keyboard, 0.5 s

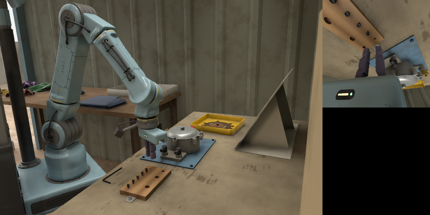R -52 338 764, 1 100 -1, -55 1 84, 15. Base. Camera 405, -1 24 97, 100 4 0

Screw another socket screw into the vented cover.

> a13 f22 s16 e5
